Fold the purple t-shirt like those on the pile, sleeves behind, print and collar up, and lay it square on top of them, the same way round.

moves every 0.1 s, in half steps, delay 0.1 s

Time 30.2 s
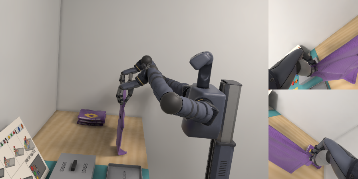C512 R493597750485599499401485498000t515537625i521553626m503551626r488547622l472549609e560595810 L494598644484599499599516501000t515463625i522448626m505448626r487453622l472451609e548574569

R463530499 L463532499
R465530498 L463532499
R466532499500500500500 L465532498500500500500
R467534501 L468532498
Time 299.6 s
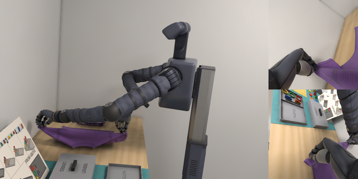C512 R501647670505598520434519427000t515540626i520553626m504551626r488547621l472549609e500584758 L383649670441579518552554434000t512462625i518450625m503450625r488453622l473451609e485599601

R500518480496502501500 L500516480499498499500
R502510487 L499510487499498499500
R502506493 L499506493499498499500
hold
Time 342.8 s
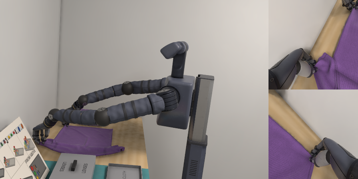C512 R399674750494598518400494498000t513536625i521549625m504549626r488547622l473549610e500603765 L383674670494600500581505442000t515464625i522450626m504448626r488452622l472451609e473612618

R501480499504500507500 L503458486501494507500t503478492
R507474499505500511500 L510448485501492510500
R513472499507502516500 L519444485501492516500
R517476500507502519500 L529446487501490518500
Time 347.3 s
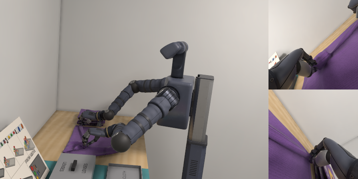C512 R426670750451577541415447498000t513536625i521549625m504549626r488546622l473549610e512605788 L448668666447585498584552488000t514463624i523449626m504448626r488453622l472451609e499629583

R490486501499498496500 L477466502497504497500
R486480502499498493500 L466454505496506496500
R482476501497498491500 L456446506496508493500
R479476498497498491500 L447446509496510493500e473456498
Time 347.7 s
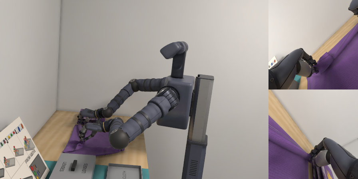C512 R424666751454579540413450498000t513536625i521549625m504549626r488546622l473549610e511603789 L443661667449586498585550484000t514463624i523449626m504448626r488453622l472451609e496625583

R476482498497498491500 L440452507496512493500
R475490499496498490500e490482490 L433460506496512490500
R472492502495498491500e490484490 L428468505496512487500
R469492502494498494500e490488490 L422472505496510487500
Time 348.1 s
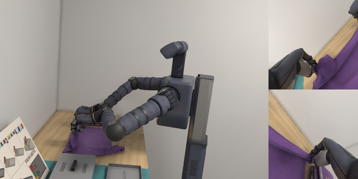C512 R419663750459583537410456498000t513536625i521549625m504549626r488546622l473549610e510599788 L429651668455589499587543475000t514463624i523449626m504448626r488453622l472451609e491616583

R469496499494496494500e490494487 L419478505496510487500
R466496499496498493500e489492483 L422482505496512487500
R467500501497500491500 L433492506495512489500
R470506498499498490500 L446506504496510490500
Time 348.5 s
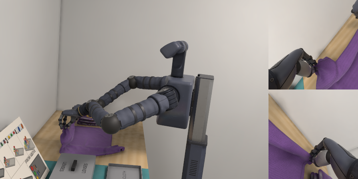C512 R412663750463586534408461498000t513536625i521549625m504549626r488546622l473549610e508596785 L413647670464593499588533467000t515463625i523449626m504448626r488453622l472451609e486609587

R479506498499498493500 L463512505499508493500
R487506498499500496500 L480514502499506496500
L493510501
hold
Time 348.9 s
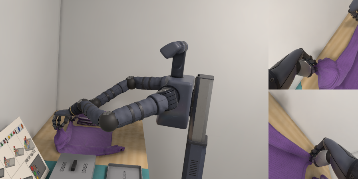C512 R408664750467588533406466498000t513536625i521549625m504549626r488546622l473549610e505597781 L406650671469595499588528461000t515463625i523449626m504448626r488453622l472451609e483608591

hold
hold
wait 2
R503500500501500501500 L506500500501498501500
R507500502503500503500 L514500500
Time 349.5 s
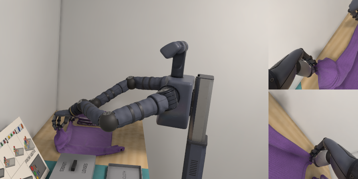C512 R408664750467588533406466498000t513536625i521549625m504549626r488546622l473549610e505597781 L406650671469595499588528461000t515463625i523449626m504448626r488453622l472451609e483608591

R513498502504502504500 L525500501501496504500
R518498502503502506500 L535498502503492509500
R525500501504502507500 L548500504504488510500
R528500501504502510500 L556500504504488510500
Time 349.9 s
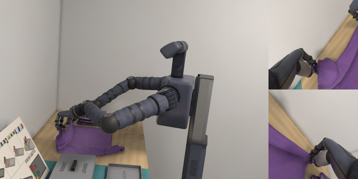C512 R410664750464587535407463498000t513536625i521549625m504549626r488546622l473549610e506597782 L411650671466594500588532465000t515463625i523449626m504448626r488453622l472451609e484610589

R528500501504502510500 L559500504505488511500
R525500501505502509500e505500511 L561502503505488511500e512516492
R523502501504502507500e504500507 L561508503504488510500
R521504499504502507500e506508506 L558516503503490509500
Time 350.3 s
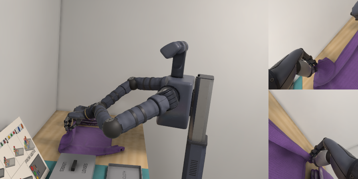C512 R416664750459583539410457498000t513536625i521549625m504549626r488546622l473549610e508598785 L423650671458591500588541474000t515463624i523449626m504448626r488453622l472451609e488614587

R520510500504502507500e507510507 L558526503503490509500
R520512500501502507500e506510506 L558534503503490509500
R517512500501502507500 L552538503504492507500
R517512500 L548538501504494507500
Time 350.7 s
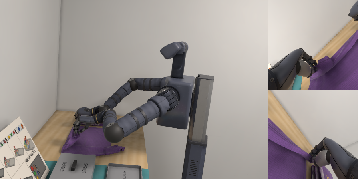C512 R420665750455580541412452498000t513536625i521549625m504549626r488546622l473549610e509600786 L435655672452588499586547482000t514463624i523449626m504448626r488453622l472451609e490621587

R516514499501500504500 L545542501503496506500
R514514500501500504500 L540542501501496504500
R511514500500500503500 L532540502501496501500
R507512502500500503500 L524534499501498501500
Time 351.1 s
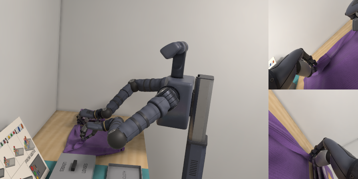C512 R424668750452577542414449498000t513536625i521549625m504549626r488546622l473549610e510603787 L445663672448585499585552487000t514463624i523449626m504448626r488453622l472451609e494628588

R506508500 L516524499
R504504502 L508514500
L504506502500498500500
hold
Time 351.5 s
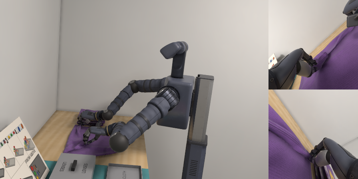C512 R425670750451577542415448498000t513536625i521549625m504549626r488546622l473549610e511605787 L449669672447585499584552488000t514463624i523449626m504448626r488453622l472451609e497631588

R500500500 L500500500
hold
hold
R504500499499500501500 L503500497
R508500500 L504502496
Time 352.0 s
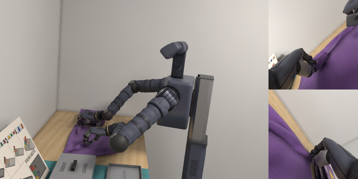C512 R425670751451577542415447498000t513536625i521549625m504549626r488546622l473549610e511605787 L449669672447585499584552489000t514463624i523449626m504448626r488453622l472451609e497632589

R513500499 L504502493
R516500499 L504502493499502501500e500492492
R514500500 L504504493
R510500502 L506502494
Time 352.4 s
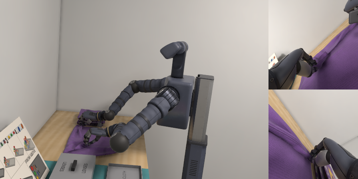C512 R428670750451577541415447498000t513536625i521549625m504549626r488546622l473549610e512605789 L450670670447585499584553488000t514463624i523449626m504448626r488453622l472451609e497631587

R506502500499500501500
R501500499 L501500499
hold
hold
hold
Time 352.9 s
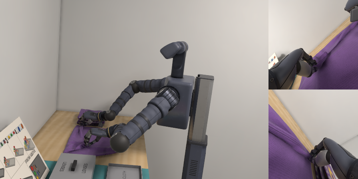C512 R428670750451577541416446499000t513536625i521549625m504549626r488546622l473549610e513605789 L450670670447585499584553488000t514463624i523449626m504448626r488453622l472451609e498631587

hold
Rt504522492i499488495m500494497r500501500l500501500 Lt503480492i497512495l500499500
Rt503513495i500497498m500501498r499507500l498507501 Lt502489496i498504498m500500498r499494500l498494501
Rt502499499i500510501m500513501r500512500l498515500 Lt501502499i499492500m500490499r499483502l499485501
Rt501491500i499512500m500520502r500519500l499516500 Lt501510500i500487500m500489499r500482500l499482501
Rt501488501i499517500m500516500r500515500l501514499 Lt501513500i500485499m500487500l501487500
Rt500490501m500508499r500508499l501507499 Lr501494498l501494499
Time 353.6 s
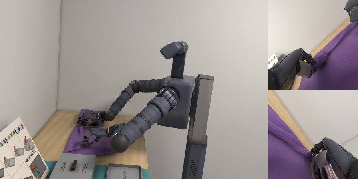C512 R428670750451577541416446498006t515536624i521556626m504559626r488558622l471561610e513605789 L450670670447585499584553488008t515464624i521443626m504441625r487439623l471439610e498631587

Rt500496500i500507500r500503500l501504500 Lt500504500i500495499l501497499
Ri500501500 Lm500499500
Li500501500r500499500
Rr500501500
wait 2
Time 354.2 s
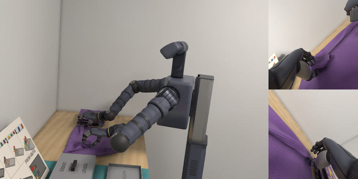C512 R428670750451577541416446498025t515527624i521567625m504567625r488567622l472569610e513605789 L450670670447585499584553488026t515474624i521433625m504433625r488433621l472431609e498631587

R503500500500500497500 L501500501500500497500
R504502502502500493500 L503500500500500494500
R506502500502500487500e497482503 L506500500500500489500
R511502500500500483500 L508502500500500483500
R516500499501500477500 L516502502501500477500
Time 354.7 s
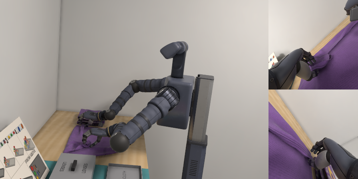C512 R430671750456580541412452498025t515527624i521567625m504567625r488568622l472569610e512603790 L451670670452588499587547488026t515474624i521433625m504433625r488433621l472431609e497630586

R523500501502500473500 L521500502502500473500
R528498501501500472500 L528498501502498470500i500499500r500503500l500502500
R533498499499500470500e500468508 L533498499501496472500t501495499i500502500m500501500r500505500l500504500e491488503
R535494499498498472500 L538496502502496473500t501491498i500504499m500502499
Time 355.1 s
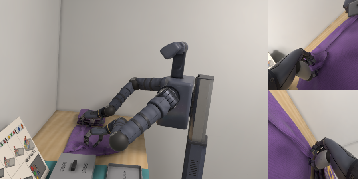C512 R435671750470586542405468498025t515527624i521567625m504567625r488568622l472569610e512599791 L456671670468595499594532489026t515474624i521433625m504433625r488433621l472431609e496629586

R540494501499498473500 L541494502502494473500
R540492501498500477500 L540492501501494477500t500495499l500502500
R540488501496500482500 L534488501502494482500t499506502i500497501m500499501r500495500l500496500
R537482501495498483500 L530484502502494484500
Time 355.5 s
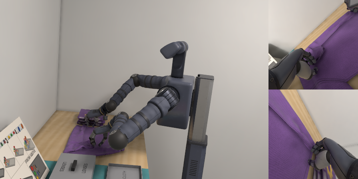C512 R443670750487591540401486497025t515527624i521567625m504567625r488568622l472569610e513593793 L465670670486599500599514493015t516466622i521437624m504435624r488438621l472435609e495628587

R535476499493496484500 L528478501500492486500
R533470499493494487500e515466522 L525472501500492489500
R531468501493494487500 L521468502500492492500e484496515
R527470499493494490500 L517470500499494493500
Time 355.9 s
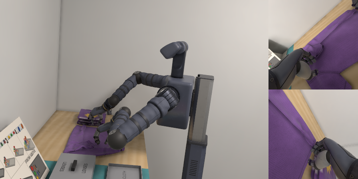C512 R451665750495593536400497495025t515527624i521567625m504567625r488568622l472569610e517588798 L472665670497600500600503498024t515472624i521434625m504433625r488433621l472431609e494629589

R521474499494496494500 L511474500499494496500
R514482500494498497500 L508484500
R506488500496498498500 L503488500500498500500
R503496500 L500494500
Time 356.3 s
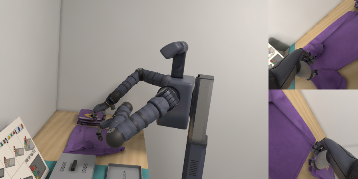C512 R456660750499595532400502492025t515527624i521567625m504567625r488568622l472569610e521584802 L475660670500600500600500502024t515472624i521434625m504433625r488432621l472431609e491628592

hold
hold
R500498500
R500490500e500494500 L500492500e500492500
R500476500e500480500 L500476500e500476500
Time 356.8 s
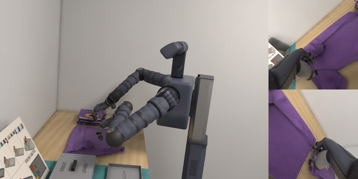C512 R457659750499595531400502491025t515527624i521567625m504567625r488568622l472569610e521583802 L475659670500600500600500503024t515472624i521434625m504433625r488432621l472431609e491627592

R500462500e500464500 L501462501e500462500
R501452499e500454500 L503452500e499454501
R501446499e500450500 L501446499e496454501
R500452500e500456500 L500450500e497458500
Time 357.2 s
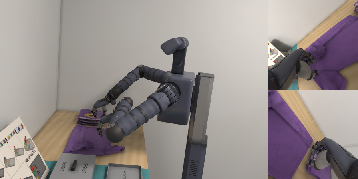C512 R457652750499595531400502491025t515527624i521567625m504567625r488568622l472569610e521576802 L475652671500600500600500503024t515472624i521434625m504433625r488432621l472431609e491621593

R500456500e500458500 L500456500e500458500
R501458501e500458500 L500458500e500458500
R500458500e500458500 L500460500e500458500
R500460500e499460499 L500460500e501460499
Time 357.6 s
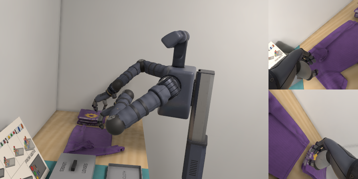C512 R457640750499595531400502491025t515527624i521567625m504567625r488568622l472569610e522565802 L475640671500600500600500503024t515472624i521434625m504433625r488432621l472431609e490609593

R500462500e499460499 L500462500e501458499
R500470500e497464497 L500470500e503460497
R500484500e497478497 L500484500e503476497
hold
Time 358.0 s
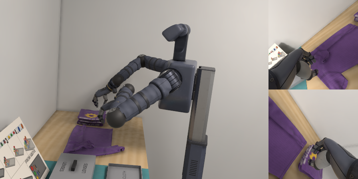C512 R457634750499595531400502491025t515527624i521567625m504567625r488568622l472569610e521558802 L475633671500600500600500503024t515472624i521434625m504433625r488432621l472431609e491602593

hold
hold
hold
R506502500t500498500i500502500m500501500r500502500l500502500 L506502500500502500500t500502500i500499500m500499500l500499500
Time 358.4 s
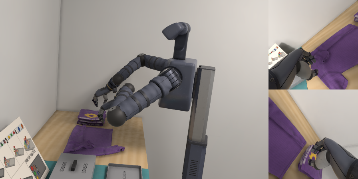C512 R457633750499595531400502491025t515527624i521567625m504567625r488568622l472569610e521557802 L475633671500600500600500503024t515472624i521434625m504433625r488432621l472431609e491601592

R513506502499500499500m500502500 L514506500500504500500t500504500i500497500m500497500r500497500l500496500
R523516503496498498500 L525516501500508500500
R530524505494496500500m500501500 L535524502500512500500
R537532504492496500500 L544534502500516500500
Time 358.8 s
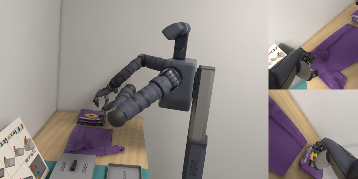C512 R460636750499596529401502490029t515525624i521569625m504569625r488569622l472571610e524559805 L478636671500600500600500498030t515476624i521431625m504431625r488430621l472428609e493603591

R538536505492498500500 L547538503501516499500
R538542505492498500500 L545542501501512499500
R534544504493498498500 L541544500500510500500
R531546504493500498500 L537546501500508500500
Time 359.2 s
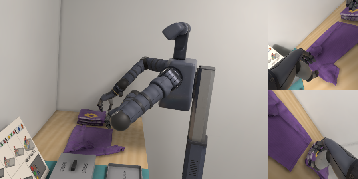C512 R467643751499597524401502488029t515525624i521569625m504569625r488569622l472571610e528564808 L487643671500600500599500489031t514476624i521431625m504430625r488430621l472427609e497606589

R530548502493500498500e517524509 L532548502500508500500e519512493
R527552502492500500500e515524507 L531552501e519512493
R524552502492500500500 L528554501500504500500e520516495
R521550502494500500500 L523550501
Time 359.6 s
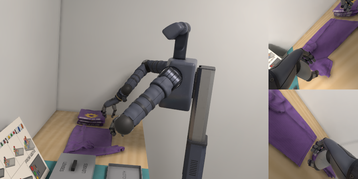C512 R473653751500598518401502487029t515525624i521569625m504569625r488569622l472571610e532569810 L494653671500600500599500483031t514476624i521431625m504430625r488430621l472427609e501609588

R516544502494500500500 L518544499500502500500
R510532502 L513532499
R506520500 L507520502
L503508500
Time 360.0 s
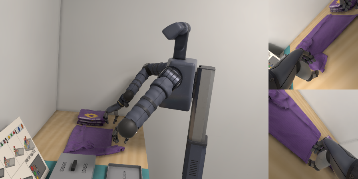C512 R477663751500599514401502487029t515525624i521569625m504569625r488569622l472571610e535575810 L498663671500600500598500482031t514476624i521431625m504430625r488430621l472427609e505612587

R501502499
hold
hold
R500504500 L499504501
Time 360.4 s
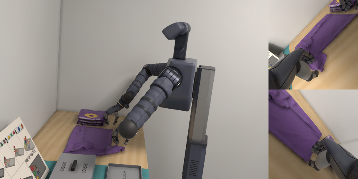C512 R477664751500599514401502487029t515525624i521569625m504569625r488569622l472571610e535576810 L499664671500600500598500482031t514476624i521431625m504430625r488430621l472427609e505613587

R500508500 L499508501
R500514500499502501500 L500514503500498500500
R500520500 L498520504
R500524500500502500500 L498522504500498500500
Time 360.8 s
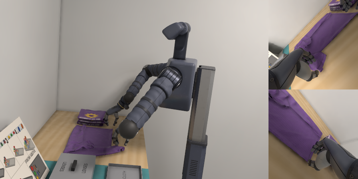C512 R477667751499599514401501488029t515525624i521569625m504569625r488569622l472571610e535578810 L499667672500600500598500483031t514476624i521431625m504430625r488430621l472427609e506614588

R500522500500502500500 L497522503500498500500
R500522500 L498522504500498500500
R500522500499502501500e494510494 L498522504500498500500e498504507
R501518501 L500516503
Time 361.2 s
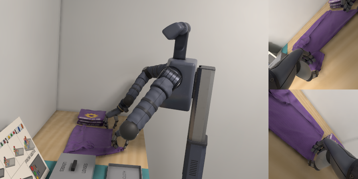C512 R477671751500599514401501489029t515525624i521569625m504569625r488569622l472571610e534581809 L498671672500600500599500484031t514476624i521431625m504430625r488430621l472427609e507615589

R500512500500502500500 L499510501500498500500
L500506500
hold
hold
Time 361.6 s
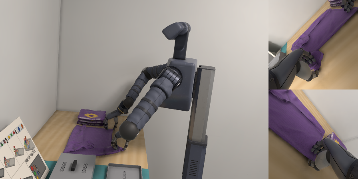C512 R477673751500599514400501491029t515525624i521569625m504569625r488569622l472571610e534582808 L498673673500600500599500485031t514476624i521431625m504430625r488430621l472427609e507616590

hold
R501500501
R501504501 L500502500
R500506500 L500504500
R500506500
R500506500 L500502500
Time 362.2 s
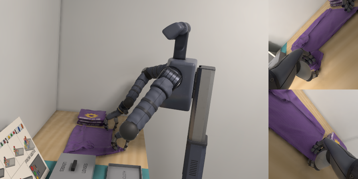C512 R477674751500599514400501491029t515525624i521569625m504569625r488569622l472571610e534582808 L498674673500600500599500485031t514476624i521431625m504430625r488430621l472427609e507616590

R500508503 L500504500
hold
hold
R501508501 L499504501m500499500
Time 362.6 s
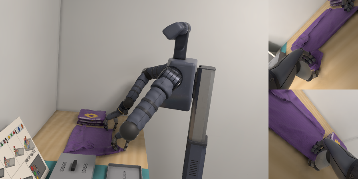C512 R477674751499599513400500490028t515525624i521568625m504569625r488569622l472571610e534583808 L498674672500600500599500485031t514476624i521431625m504431625r488430621l472427609e507616590

Ri500502501
L500504500i499499500
Ri501503501 L500504500
Lm500499501
Ri501504501
hold
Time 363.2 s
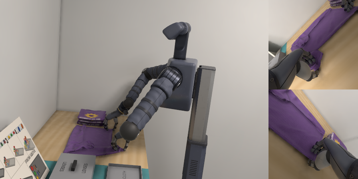C512 R477674751498599513400500490028t515525624i521567625m504569625r488569622l472571610e534583808 L498674673500600500599500485031t514476624i520430625m504431625r488430621l472427609e507616590

Lm500498502
Ri500505501 Li501499501
Rt500505500i500496500m500495500r500495500l500495500 Lt501495500i501504500m500504501r500504500l501505500
L500506500m500505500
Rm500495500r500495500l500494500 Lt500495500i500506500m500505500r500504500l500505500
R504510502t500504500i500495500m500494500r500494500l500494500 Lt500495500i500505500m500505500r500504500l500505500
Rt500504500m500495500r500495500l500494500 Lt500496500i500505500m500504500r500504500l500505500
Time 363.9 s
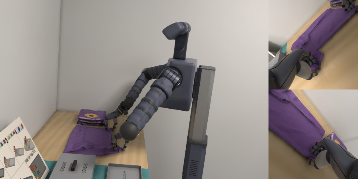C512 R476674751498599513400500490018t515530624i521564625m504563626r488564622l472564610e534583808 L497674673499600500599501485020t515471624i521436626m504436625r488434621l472433609e507616590

Ri500495500m500494500r500494500l500494500 Lt500496500i500506500m500504501r500504500l500505500
Rt500504500i500495500m500494500r500494500l501493499 Lt500495500i500505500m500504501r500504500l500505500
Rt500504500i500495500m500494500r500494500l501493499 Lt500495500i500506500m500504501r500504500l500505500
Rt500504500i500495500m500494499r500494500l500494500 Lt500495500i500506500m500505500r500504500l500505500
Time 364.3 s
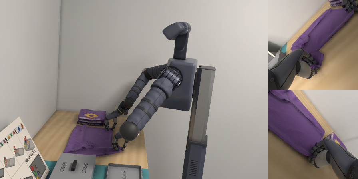C512 R476674751498599513400500490008t515535624i521559625m504556626r487556622l473556609e534583808 L498674673499600500599501485011t515467625i521441626m504441625r488439621l472440609e507616590

Rt500504500i500495500m500494499r500494500l500495500 Lt500494500i500507500m500505500r500504500l500505500
R506508503t500505500i500495500m500494500r500494500l500495500 Lt500494499i500507499m500505500r500504500l500505500
Rt500505500m500495500r500494500 Lt500493499i500508499m500505500r500505500l500505500
Rt500506500i500500499m500495500 L501506499t500492499i499508498m500506500r500505500l500505500
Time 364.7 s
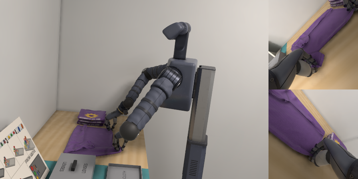C512 R477674751498599513400500490001t515537625i521555626m504551626r487550622l472550609e534583808 L498674673499600500599501485004t515464625i522446626m504445626r488443621l472445609e507616590

R504510502t500508499 Lt500496499i499504499m500501500r500507500l500505500
Rt500509498i500495499m501496498 Lt501487496i499508497m500503498r500507500
Rt501516494i500491498m501494496 Lt502478492i499512495m501506497
Rt502523490i499487496m501492495 Lt503474490i498514494m501507497
